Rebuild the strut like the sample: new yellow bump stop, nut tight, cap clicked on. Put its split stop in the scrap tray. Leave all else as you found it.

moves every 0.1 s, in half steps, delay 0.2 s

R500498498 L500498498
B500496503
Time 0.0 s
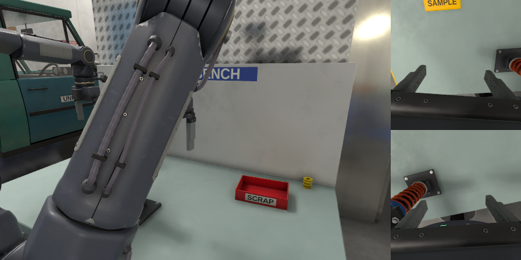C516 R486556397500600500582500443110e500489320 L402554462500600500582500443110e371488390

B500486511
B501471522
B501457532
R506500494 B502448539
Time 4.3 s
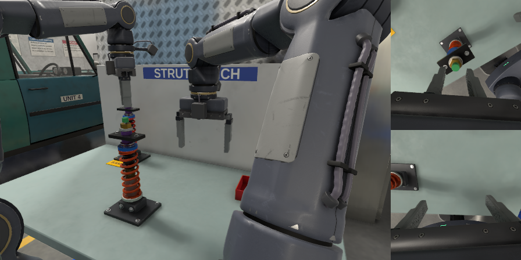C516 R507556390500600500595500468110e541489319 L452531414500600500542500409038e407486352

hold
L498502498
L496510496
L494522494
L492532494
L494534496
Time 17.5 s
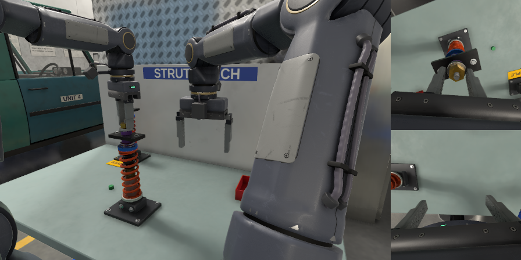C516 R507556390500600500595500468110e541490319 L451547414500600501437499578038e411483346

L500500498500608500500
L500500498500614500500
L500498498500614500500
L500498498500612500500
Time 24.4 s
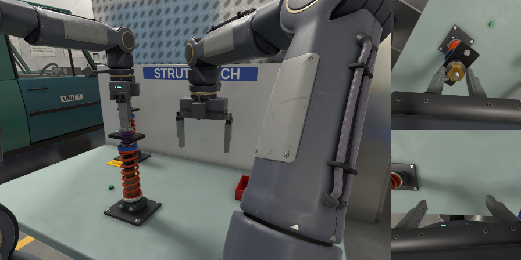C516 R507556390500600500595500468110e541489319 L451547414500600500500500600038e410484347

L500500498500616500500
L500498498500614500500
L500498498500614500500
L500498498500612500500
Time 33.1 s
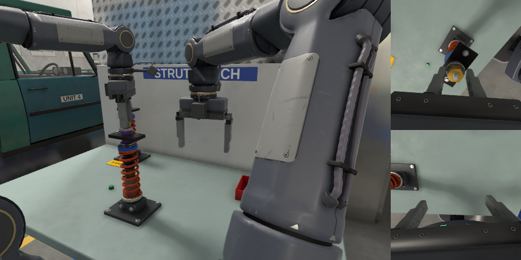C516 R507556390500600500595500468110e541489319 L451546414500600500484500401038e403487352

L500498498500614500500
L500500498500612500500
L500500498500604500500
L502498498500588500500
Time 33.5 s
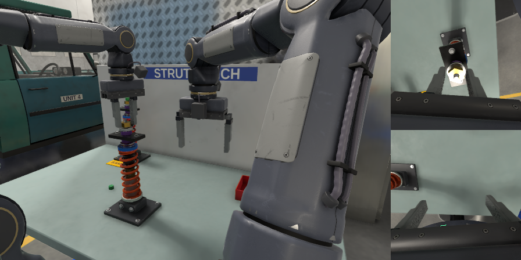C516 R507556390500600500595500468110e541489319 L451546414500600500416500446038e401488353

L500498498500554500500
L500498498
hold
L500498498502500500462
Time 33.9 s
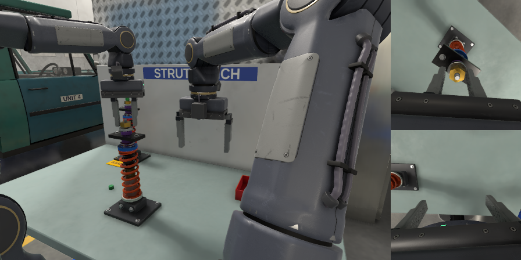C516 R507556390500600500595500468110e541489319 L451546414500600500400500495038e400489354

hold
hold
hold
hold
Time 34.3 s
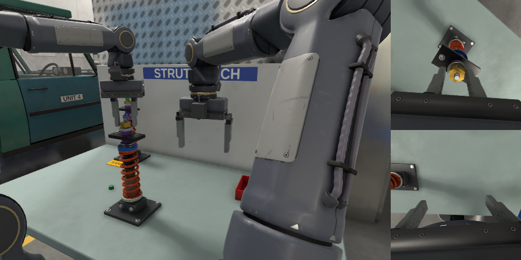C516 R507556390500600500595500468110e541489319 L451546414500600501400500495033e400488354

hold
hold
hold
L504498498500468498500
L504498498500434498500
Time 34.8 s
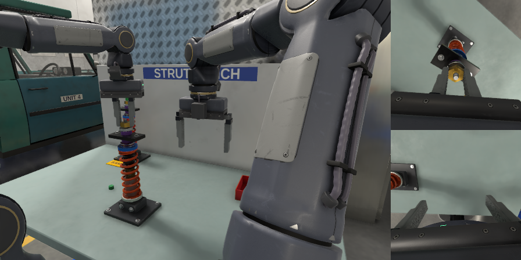C516 R507556390500600500595500468110e541489319 L451546414499600500400499495026e400488354

L504498498500408498500
L504498498500394498500
L504498498500388498500
L504498498500386498500
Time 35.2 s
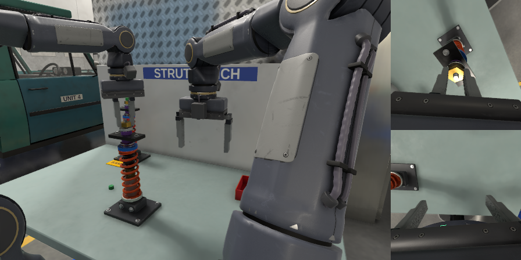C516 R507556390500600500595500468110e541489319 L451546414499600500421499439026e402488353

L504498498500386498500
L504498498502382498500
L504498498502386498500
L504498498502384498500
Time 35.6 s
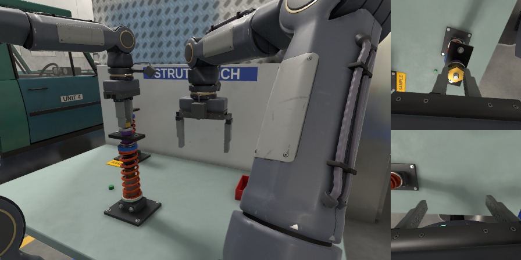C516 R507556390500600500595500468110e541489319 L451546414499600500492500400026e404487352

L504498498502384500500
L504498498502384500500
L504498498502384500500
L504498498502384500500
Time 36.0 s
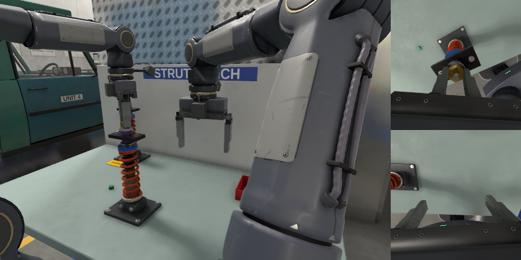C516 R507556390500600500595500468110e541489319 L451546414500600500568500427026e405486350

L504498498502386500500
L504498498502384500500
L504498498502382500500
L504498498502384500500
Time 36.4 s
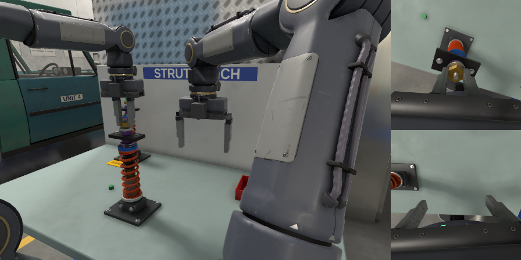C516 R507556390500600500595500468110e541489319 L451546414500600500600500501026e407485349

L504498498500384500500
L504498498500386500500
L504498498500384500500
L504498498500384500500
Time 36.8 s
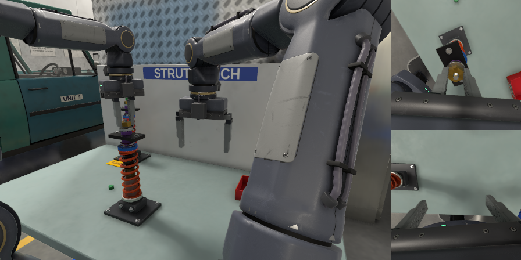C516 R507556390500600500595500468110e541489319 L451546414500600500566500575026e409484348

L504498498500384500500
L504498498500388500500
L504498498500398500500
L504498498500418500512
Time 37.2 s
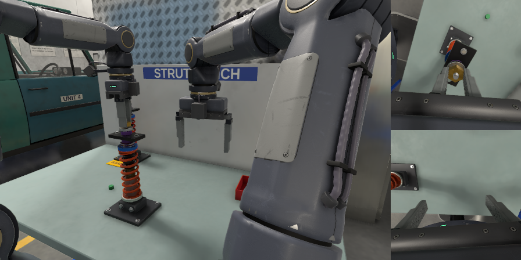C516 R507556390500600500595500468110e541489319 L451546414500600500489500599026e411483346

L504498498500452500500
hold
hold
L500498498500504500500
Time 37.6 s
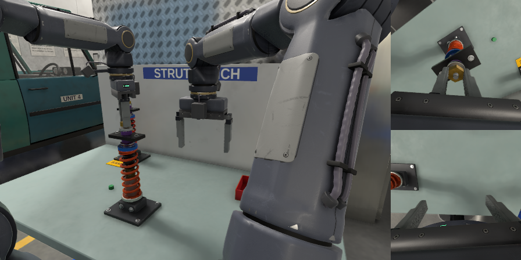C516 R507556390500600500595500468110e541489319 L451546414500600500452500588038e412483346

L500498496500536500500
L500498498500570500500
L500500498500594500500
L500500498500608500500
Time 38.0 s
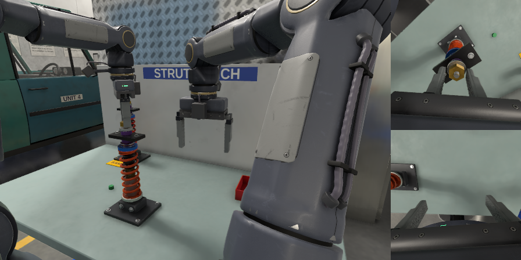C516 R507556390500600500595500468110e541489319 L451546414500600500476500597038e411483346

L500498498500614500500
L498498498500612500500
L498498498500612500500
L500498496500614500500
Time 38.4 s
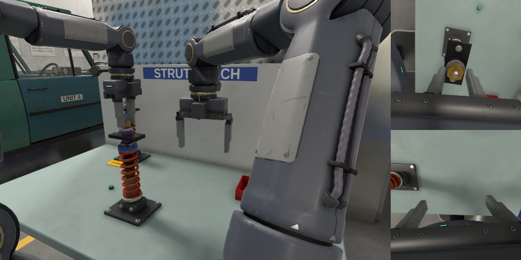C516 R507556390500600500595500468110e541489319 L451546414500600500554500584038e409484348

L500498498500616500500
L500500498500612500500
L500500498500612500500
L500498498500612500500
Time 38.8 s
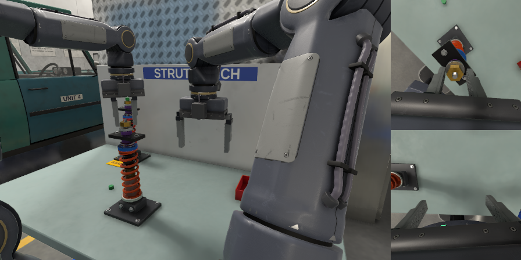C516 R507556390500600500595500468110e541489319 L451546414500600500599500516038e408485349

L500498498500614500500
L500498498500614500500e486506510
L500500498500616500500
L500500498500612500500
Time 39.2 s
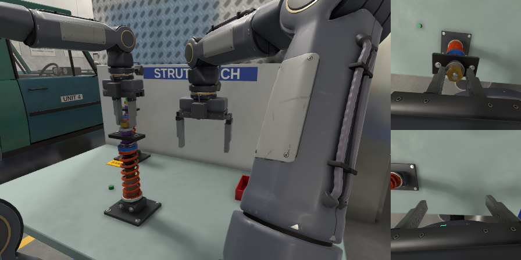C516 R507556390500600500595500468110e541489319 L451546414500600500579500438038e405485350

L500498498502612500500
L500498496502614500500
L500498496500616500500
L500498498500614500500
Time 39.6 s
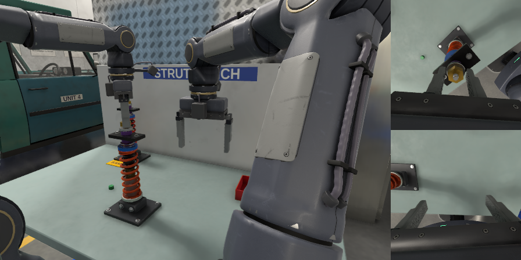C516 R507556390500600500595500468110e541489319 L451546414500600500508500400038e403486351

L500498498500614500500
L500500498500614500500
L500500498500614500500
L500498498500612500500
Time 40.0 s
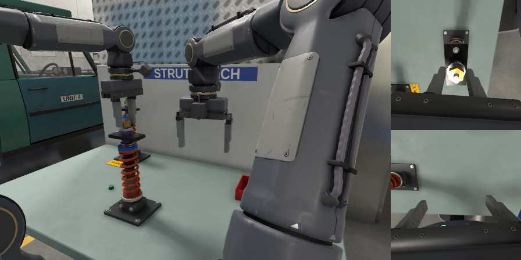C516 R507556390500600500595500468110e541489319 L451546414500600500431500427038e402487353

L500498498502602500500
L502498498502590500500
L500498498500554500500
L500500498500518500500
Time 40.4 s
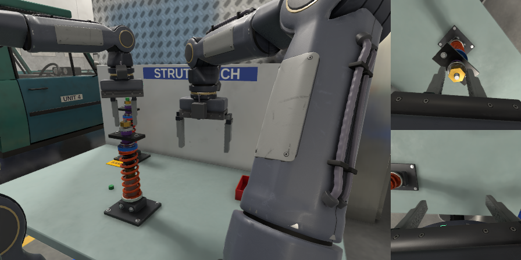C516 R507556390500600500595500468110e541489319 L451546414500600500401500487038e401488354

hold
L500498498500500500462
hold
hold
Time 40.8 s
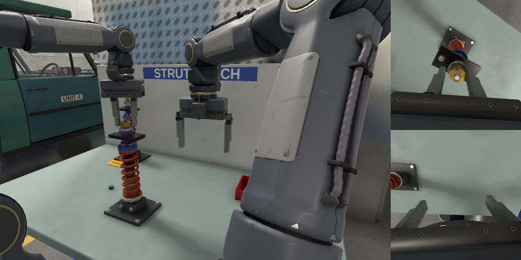C516 R507556390500600500595500468110e541489319 L451546414500600500400500502038e400488354

hold
hold
hold
hold
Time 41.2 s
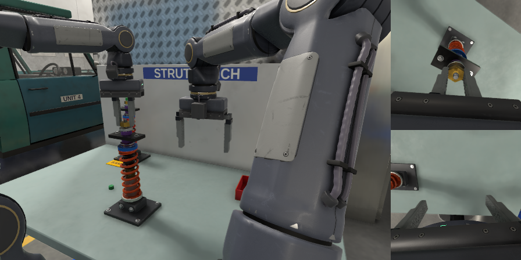C516 R507556390500600500595500468110e541489319 L451546414500600500400500502026e400489354

hold
L504498498502468500500
L504498498502434500500
L504498498500410500500
L504498498502394500500
L504498498502388500500
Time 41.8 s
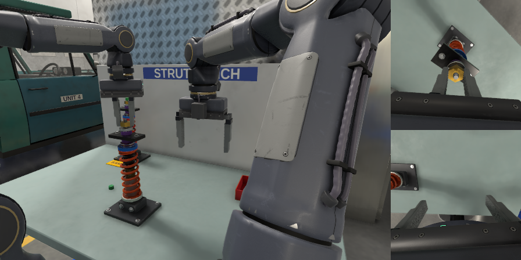C516 R507556390500600500595500468110e541489319 L451546414500600500404500471026e401488353

L504498498500386500500
L504498498502384500500
L504498498502384500500
L504498498500384500500
